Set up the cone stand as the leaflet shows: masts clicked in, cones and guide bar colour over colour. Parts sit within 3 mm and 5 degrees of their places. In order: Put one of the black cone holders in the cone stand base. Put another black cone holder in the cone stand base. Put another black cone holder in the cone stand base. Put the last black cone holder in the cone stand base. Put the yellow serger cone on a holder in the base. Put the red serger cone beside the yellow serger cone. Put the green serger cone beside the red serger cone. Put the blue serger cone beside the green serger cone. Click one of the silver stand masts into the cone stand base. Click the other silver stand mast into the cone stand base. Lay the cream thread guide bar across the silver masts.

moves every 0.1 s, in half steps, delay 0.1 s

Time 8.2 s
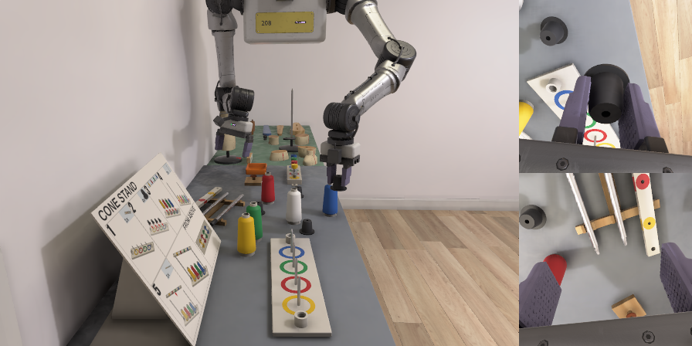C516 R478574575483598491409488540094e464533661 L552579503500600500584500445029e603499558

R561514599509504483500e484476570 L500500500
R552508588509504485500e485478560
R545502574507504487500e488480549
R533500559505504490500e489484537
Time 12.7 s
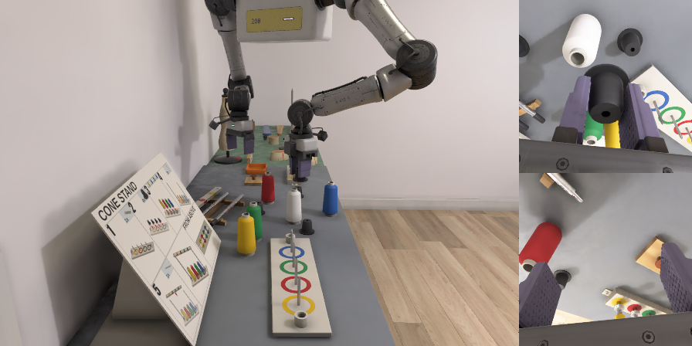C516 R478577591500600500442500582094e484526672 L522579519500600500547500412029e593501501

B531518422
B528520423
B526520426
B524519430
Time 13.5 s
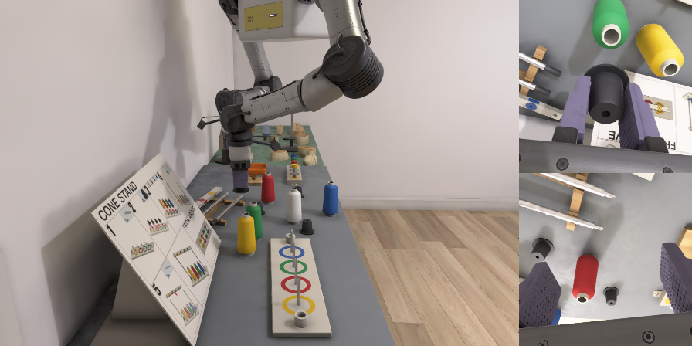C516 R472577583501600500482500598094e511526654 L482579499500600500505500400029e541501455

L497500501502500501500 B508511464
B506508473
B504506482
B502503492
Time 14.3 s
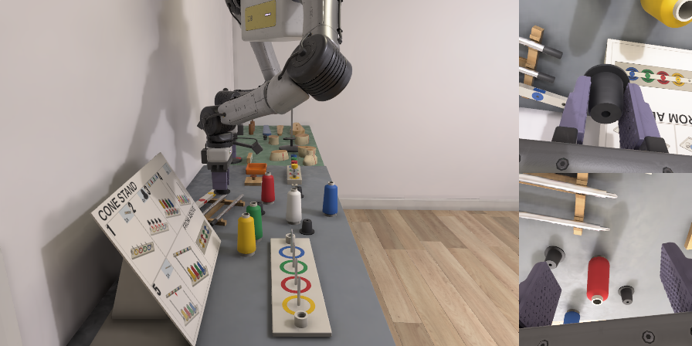C516 R472577582500600500493500600094e517526650 L472579498500600500494500400029e529500448

R495496524 L525500461500510500500
R493496534500504500500 L536500444500516500500
R489494546500506500500 L546502427500520500500
R488494554500506500500 L552502414500522500500
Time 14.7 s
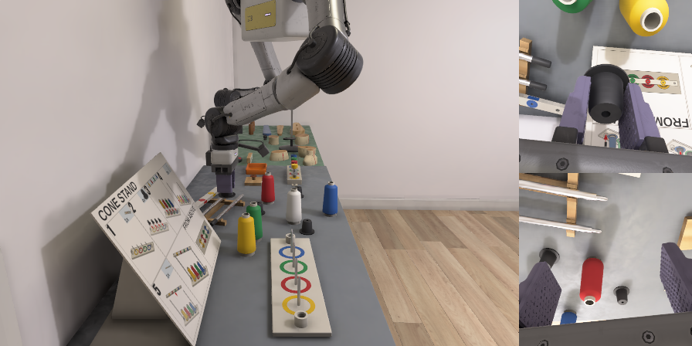C516 R470576588500600500496500600094e518524656 L478579488500600500484500401029e537493442

R488494558500506500500 L555504411500522500500
R488492558500508500500 L557504412500522500500
R485492559500508500500 L555506411500520500500
R485494559500506500500 L555508411498518499500
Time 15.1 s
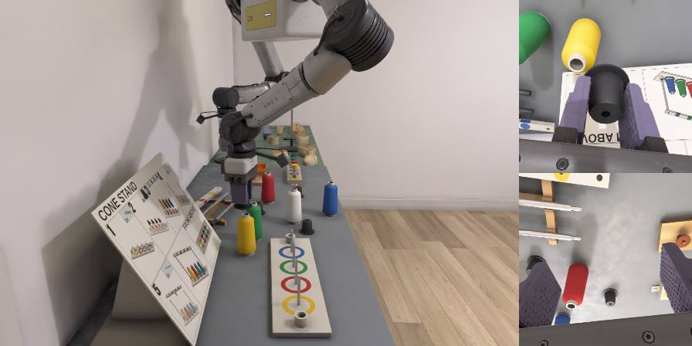C516 R467574601501600500501500600094e519519665 L490580468499600501468500405029e548482437

R485494559502506501500 L555510411498516499500e531456486
R488492558502506501500 L555510411500516500500
R486492558500506500500 L555510411500516500500
R487494560500508500500e496470545 L556514414500514500500
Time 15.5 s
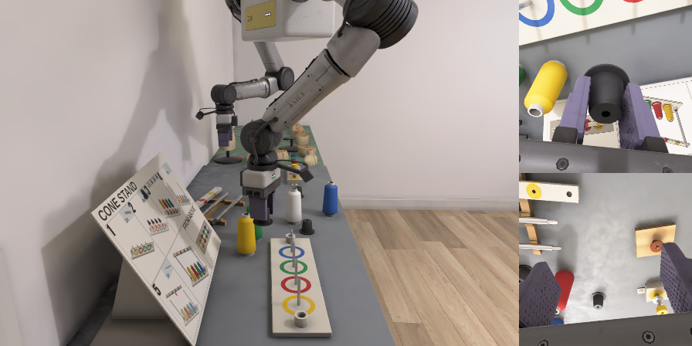C516 R464572614500600500506500600094e519513675 L503582448500600500456500410029e555473435

R487492560500508500500 L555516413500510500500
R487492556500506500500 L553516412498510499504
R488494548500506500500 L551518416498510499500
R490496540 L547522425500508500500
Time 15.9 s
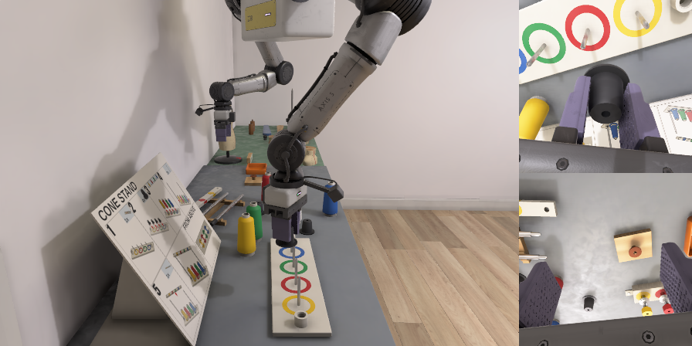C516 R461571627501600500511500599094e519507683 L515586429500600500449500414029e558471434

R493498528502502501500 L537522440500506500500
R496498518502502501500 L526522459
R499500506500502500500 L513518477498502499500
R499500502 L504512491
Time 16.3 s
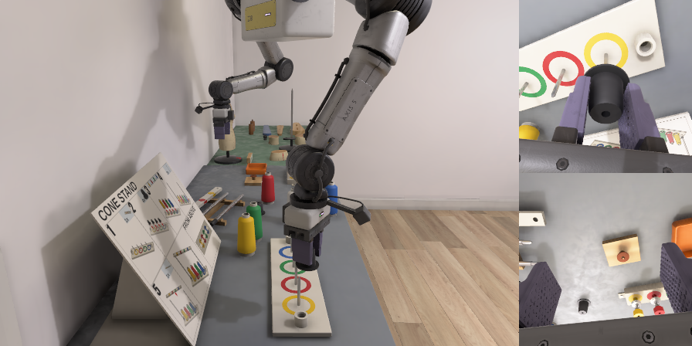C516 R460570632500600500513500599094e519505685 L522591417500600500446500416029e558473435

R500500500 L501506498500502500500
hold
hold
L500500500
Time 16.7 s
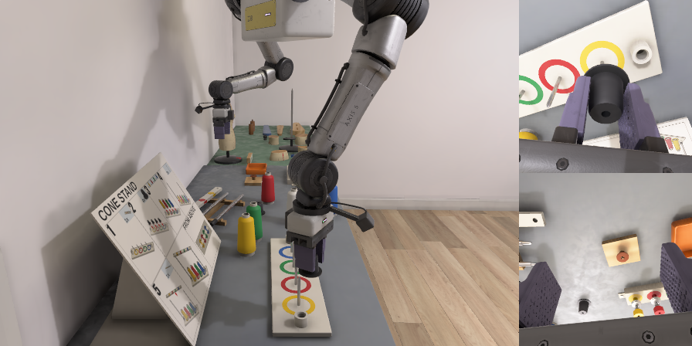C516 R460570632500600500513500599094e519505685 L522592417500600500445500417029e557474435

L500500500
L496502505
L489506508
L481512513
L477518516
L481528513
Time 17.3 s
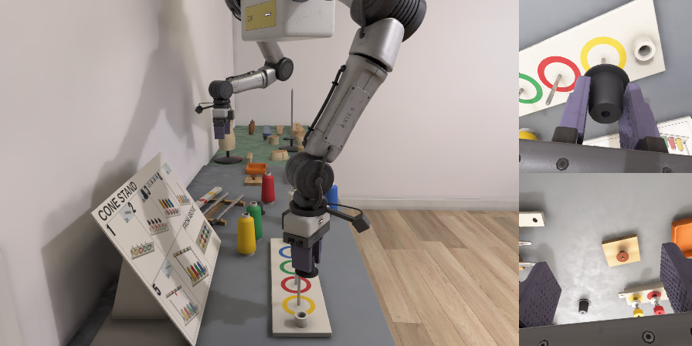C516 R460570632500600500513500599094e519505685 L519594419500600500445500417029e555477436

L490536506
L496548503
L499558502
L499560502e466550521
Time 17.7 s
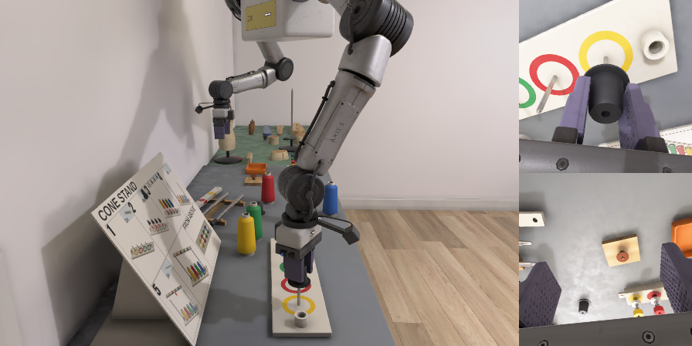C516 R460570632500600500513500599094e519505685 L517603420500600500445500417029e550486439

L500554500
L500536500
L502520501
hold
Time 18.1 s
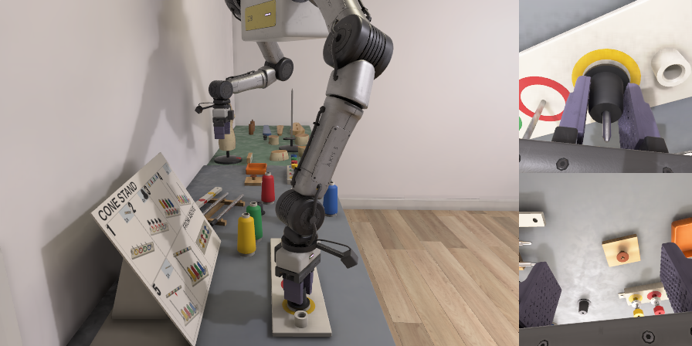C516 R460570632500600500513500599094e519505685 L517613420500600500445500417029e545493443

L500502500
hold
hold
L500500500
hold
hold
hold
L500500500500500500517
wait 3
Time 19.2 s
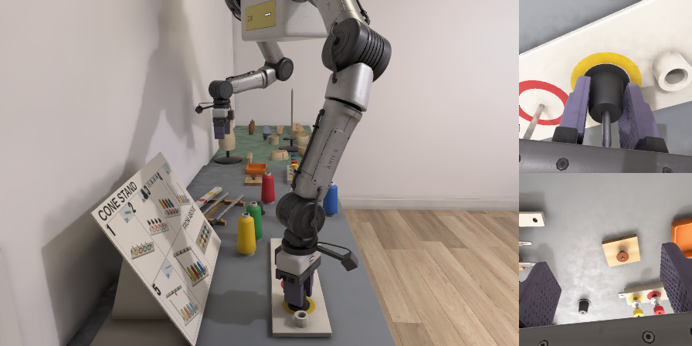C516 R460570632500600500513500599094e519505685 L518613420500600500445500417032e545494443

hold
hold
L500496500
L500488500
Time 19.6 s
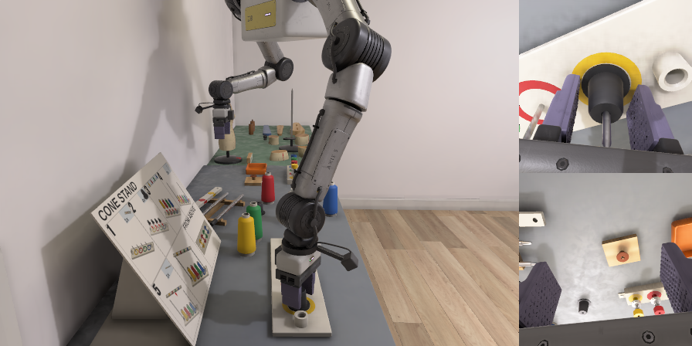C516 R460570632500600500513500599094e519505685 L518613420500600500445500417046e545493443

L500476500
L501458503
L503444512501502498510
L506438529501504498500
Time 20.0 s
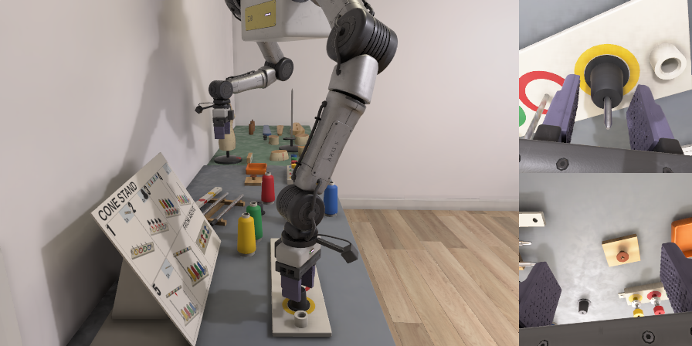C516 R460570632500600500513500599094e519505685 L518606421500600500445500417046e549485438

L511444552502508501500
L518458575502512501500
L521474592500514500500
L521484601500514500500
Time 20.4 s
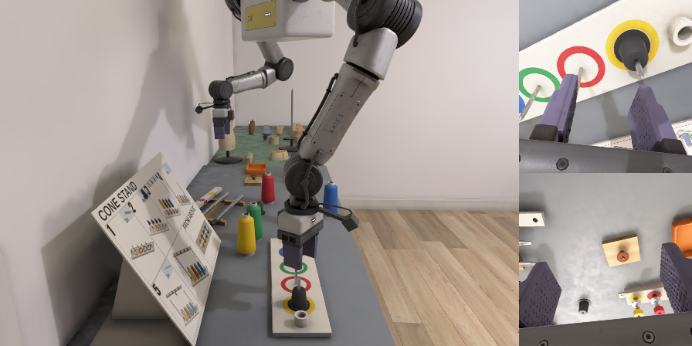C516 R460570632500600500513500599094e519505685 L521595434500600500439500421056e558475436

L522492603500516500500
L522496603500518500500
L522500603502518501500
L522502603502518501500
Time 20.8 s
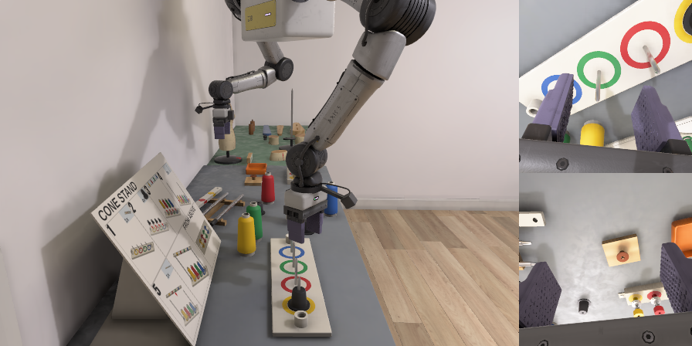C516 R460570632500600500513500599094e519505685 L525593457500600500429500429056e562477438

L522504603500518500500
L519510604500518500500
L517514603500518500500
L516518605501518498500e488554525
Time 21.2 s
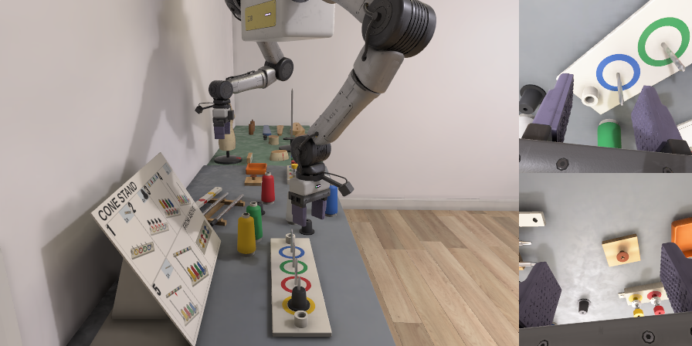C516 R460570632500600500513500599094e519505685 L530595480500600500420500440056e563486442

L515522600501518498500e484558530
L513524595500518500500e487558536
L515526585500516500500
L511528565500512500500
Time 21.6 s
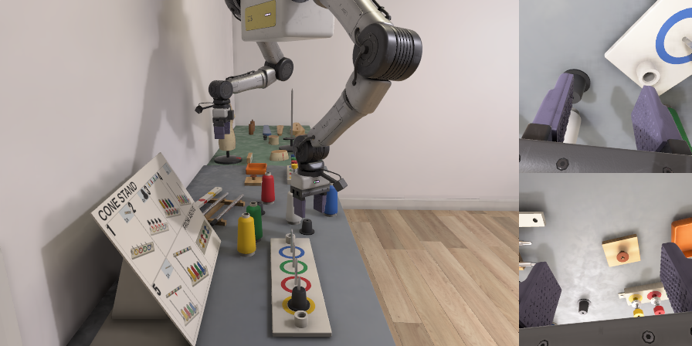C516 R460570632500600500513500599094e519505685 L533600501500600500413500451056e560498450

L504524542500508500500
L503518521
L501510507
L500504500
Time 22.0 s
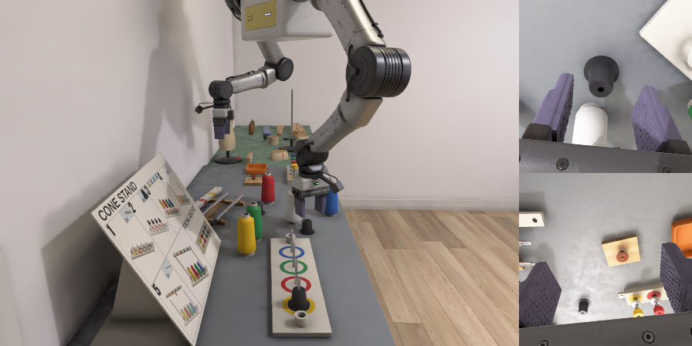C516 R460570632500600500513500599094e519505685 L534604510500600500410500455056e559504454

hold
L500500500
hold
L499502502
L497508505
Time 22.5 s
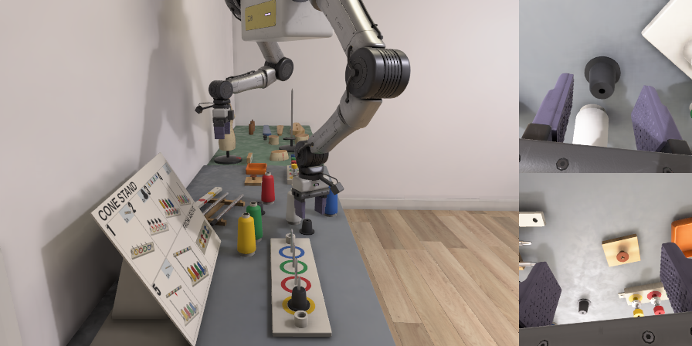C516 R460570632500600500513500599094e519505685 L534605510500600500411500455056e559504454

L495516511
L494528517502500501500
L494538517
L497542512
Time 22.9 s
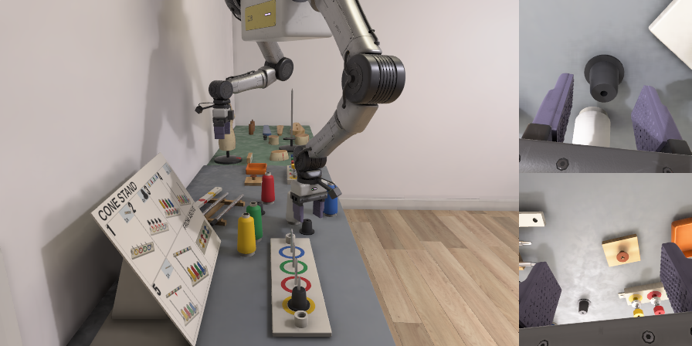C516 R460570632500600500513500599094e519505685 L533611513500600501411500455056e557508458

L498536504500500500467
L500522500
L498510499
hold
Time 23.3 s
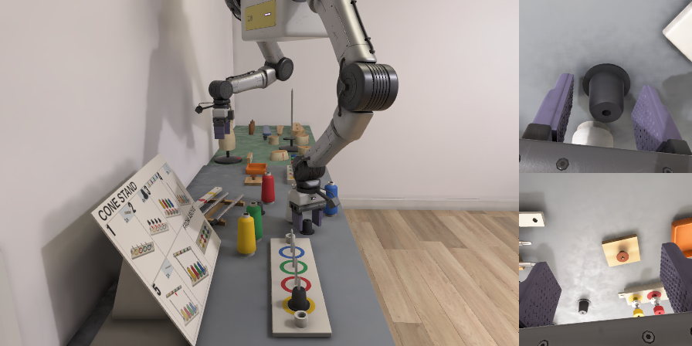C516 R460570632500600500513500599094e519505685 L533616513500600501411500455050e556511461

hold
hold
hold
hold
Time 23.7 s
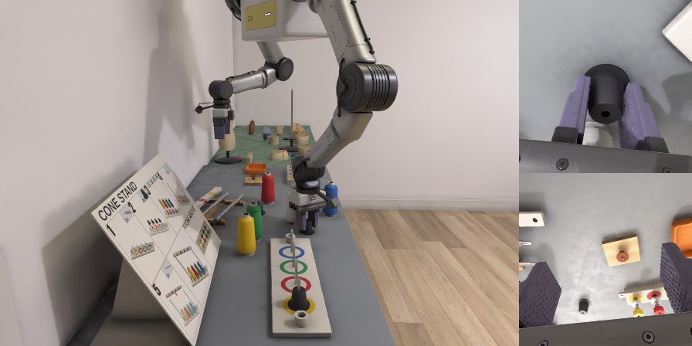C516 R460570632500600500513500599094e519505685 L533616513500600501411500455029e556511461

hold
L500494500500500500493
L501484498500500500504
L500468491500502500500
L496456480500506500500
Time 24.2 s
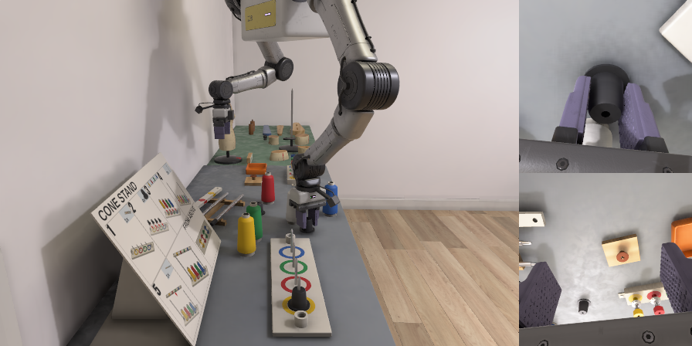C516 R460570632500600500513500599094e519505685 L533612512500600501410500456029e557509459

L493444463500510500500
L490438447500516500500
L487440430500520500500
L483448419500524500500e495430445
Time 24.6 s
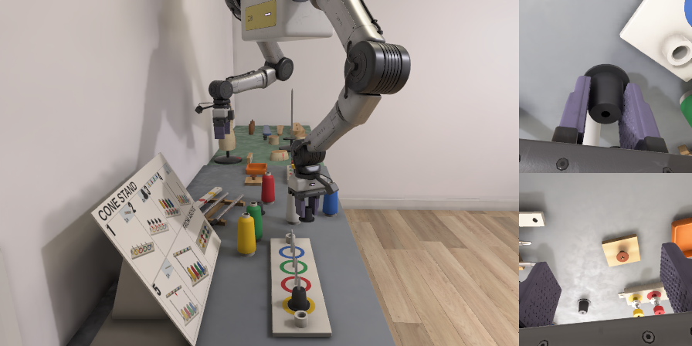C516 R460570632500600500513500599094e519505685 L530599501500600500406500466029e558497448

L483460410500528500500e493430450
L481468405500530500500
L482474403500532500500
L481480400500532500500
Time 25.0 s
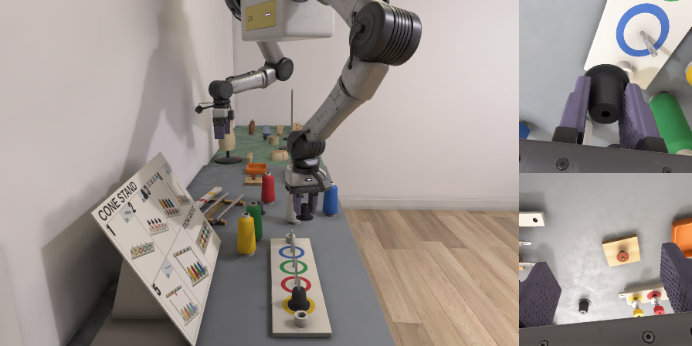C516 R460570632500600500513500599094e519505685 L526592481500600500401500489029e557482439

L479482399500532500500
L482480398500532500500
L481482400500532500500
L480488402500530500500
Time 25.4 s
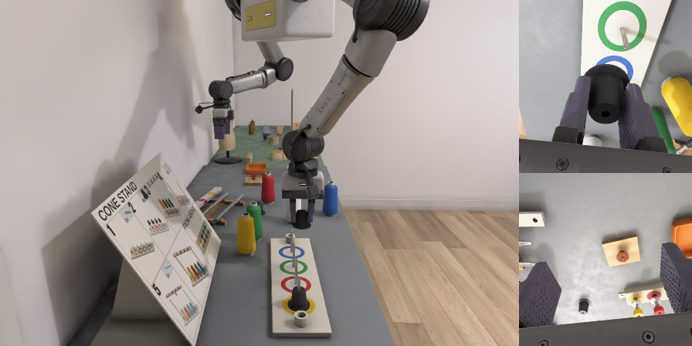C516 R460570632500600500513500599094e519505685 L522588458500600501401500513029e557471434

L480498406498526499500
L481508414498522499500
L485516433500518500500
L488518455499512502500
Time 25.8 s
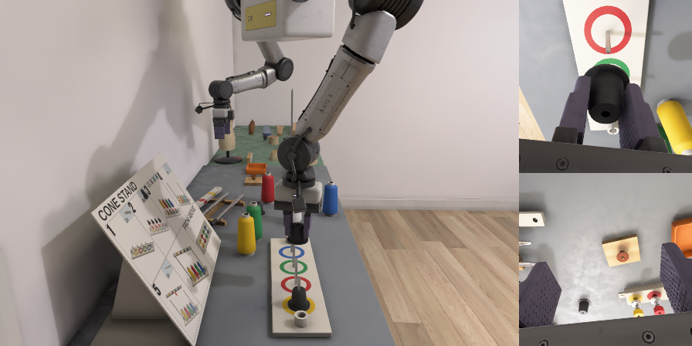C516 R460570632500600500513500599094e519505685 L518589440500600500404500529029e553469433

L494518475
L498514490
hold
hold
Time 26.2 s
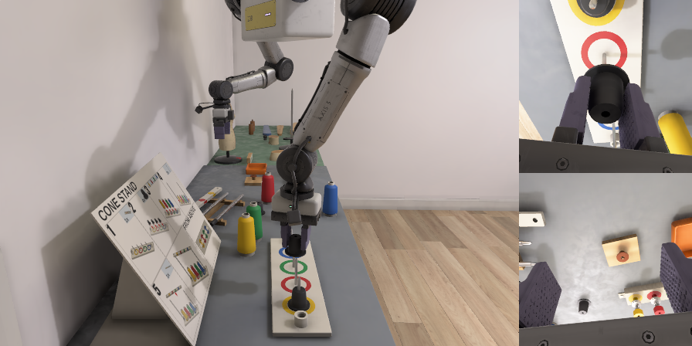C516 R460570632500600500513500599094e519505685 L517592437500600500405500531029e551471433

hold
L501504503501500498500
L503510508
L504518511
L504524511
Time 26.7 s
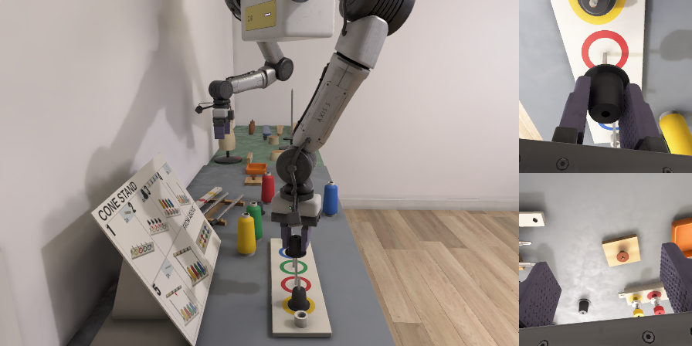C516 R460570632500600500513500599094e519505685 L518593438500600500405500531029e550473433

L500534509500502500500e475526506
L500542504
L499550502
L502554501
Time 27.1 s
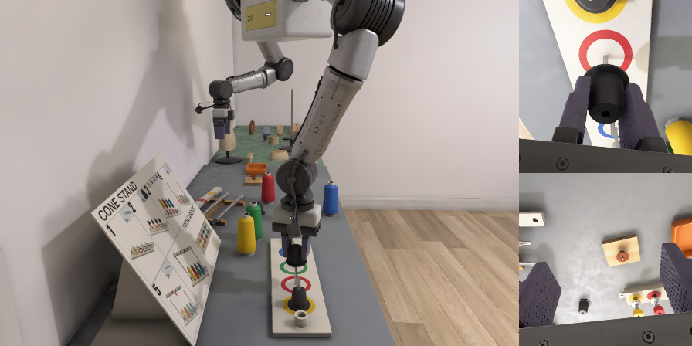C516 R460570632500600500513500599094e519505685 L518602439500600500405500532029e544480435

L500552500
L500544500
L500528500
L500514500
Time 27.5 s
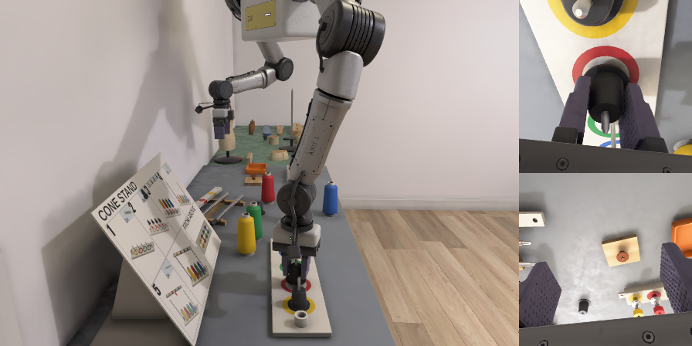C516 R460570632500600500513500599094e519505685 L518612439501600500405500532029e539487439

L501506498
hold
hold
L500500500500500500517
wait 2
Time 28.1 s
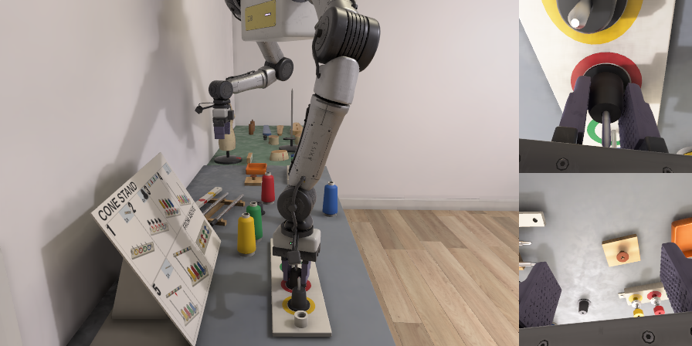C516 R460570632500600500513500599094e519505685 L518613439501600500405500532029e539488439

hold
hold
hold
hold
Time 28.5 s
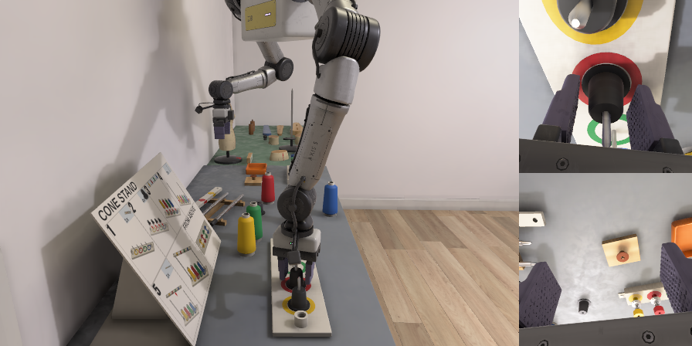C516 R460570632500600500513500599094e519505685 L518613439501600500405500532046e539488439

L500492500
L499478502
L499460502
L498446508500500500510
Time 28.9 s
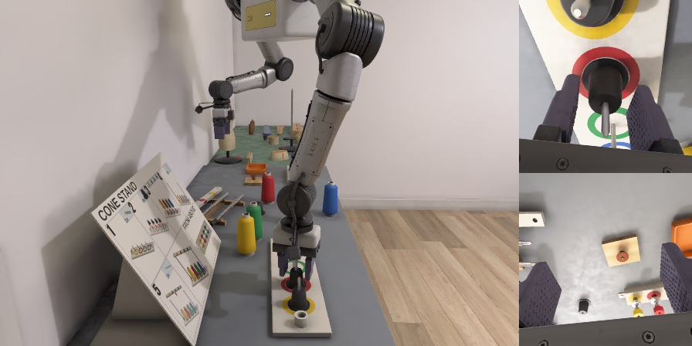C516 R460570632500600500513500599094e519505685 L518608439500600500405500532046e542484437

L497438525
L491438542
L484446566
L482456584
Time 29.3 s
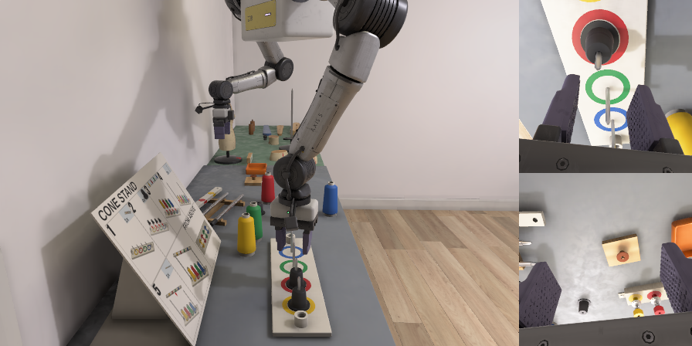C516 R460570632500600500513500599094e519505685 L516595448500600500405500532053e549476434

L480466597
L479470601
L481476601
L480480603
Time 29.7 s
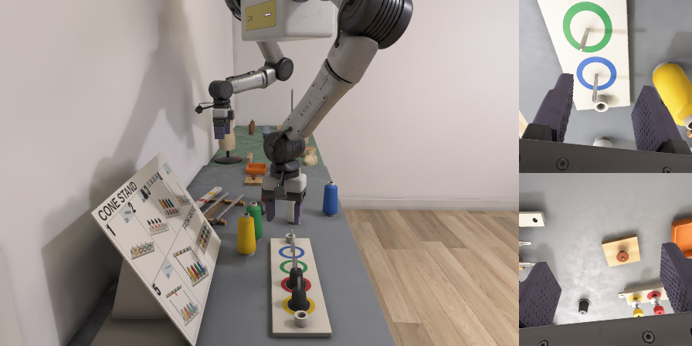C516 R460570632500600500513500599094e519505685 L512588470500600500405500532056e550478435

L482486604
L481488604e465544517
L483490605e461548521
L481492604e460554528
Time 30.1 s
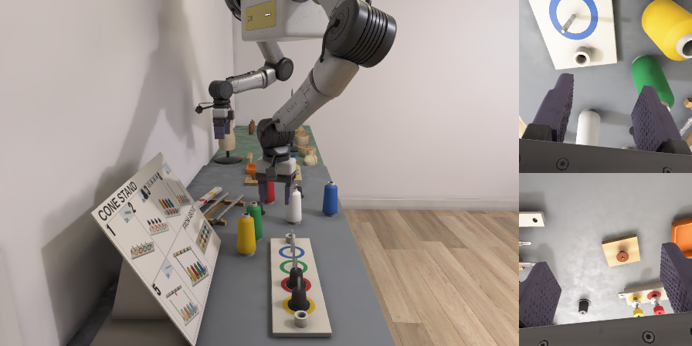C516 R460570632500600500513500599094e519505685 L508585493500600500405500532056e543488439

L480500603e458562538
L479510601e454566545
L480522599e453570553
L479532596e453570562
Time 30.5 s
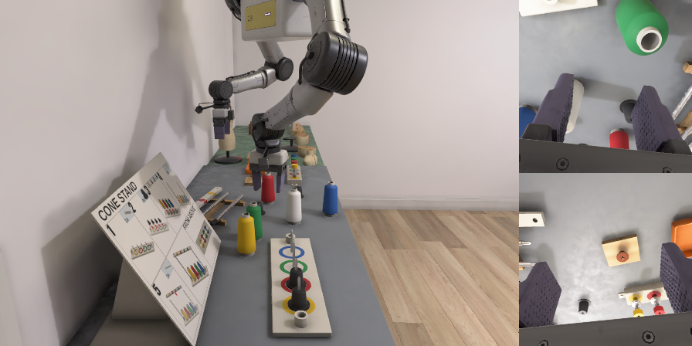C516 R460570632500600500513500599094e519505685 L503587515501600500405500532056e533503449

L477538595
L475540594
L477542591
L480542584
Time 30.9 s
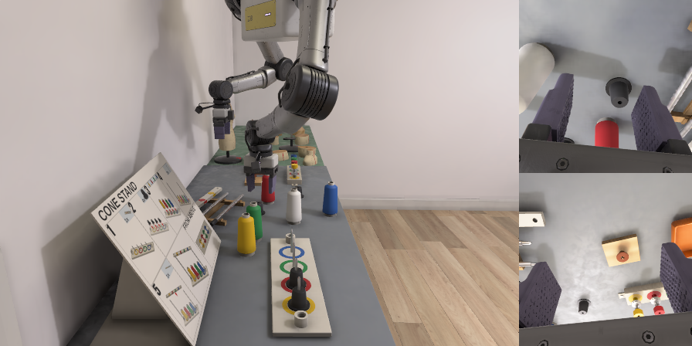C516 R460570632500600500513500599094e519505685 L498596536501600500405501532056e524517466

L485538564
L490532544
L495524524
L498516510
